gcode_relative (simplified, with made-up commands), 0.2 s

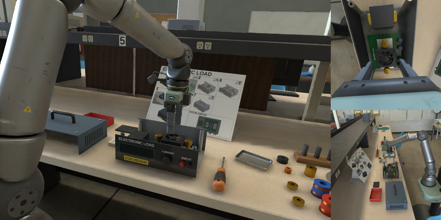R 456 -200 125, 0 0 -100, 100 -1 0, 80. Base. Camera -194 -362 388, 91 28 -30, 31 -95 6

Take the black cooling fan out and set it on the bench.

G91 G1 X0.1 Y0.8 Z-13.7
